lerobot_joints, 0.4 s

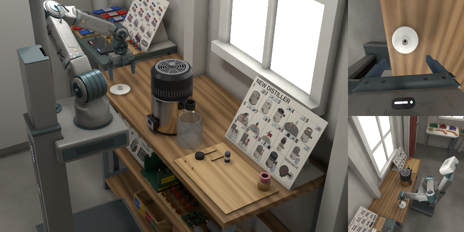R joints 75 -58 108 117 65 61 -98, 328 355 109, 1 -2 -100, 99 13 1, 110. Torso joints 525. Base. Camera -460 -1819 1363, 37 75 -55, 90 -44 0
{"j1.pos": 75.2, "j2.pos": -58.2, "j3.pos": 108.4, "j4.pos": 116.7, "j5.pos": 65.3, "j6.pos": 61.0, "j7.pos": -97.7, "grip.pos": 100, "t1.pos": 525.0, "forward.pos": 0.0, "left.pos": 0.0, "turn_left.pos": 0.0}

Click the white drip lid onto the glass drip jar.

{"j1.pos": 76.5, "j2.pos": -63.4, "j3.pos": 114.0, "j4.pos": 113.0, "j5.pos": 71.0, "j6.pos": 58.6, "j7.pos": -94.4, "grip.pos": 100, "t1.pos": 525.3, "forward.pos": 0.0, "left.pos": 0.1, "turn_left.pos": 0.0}
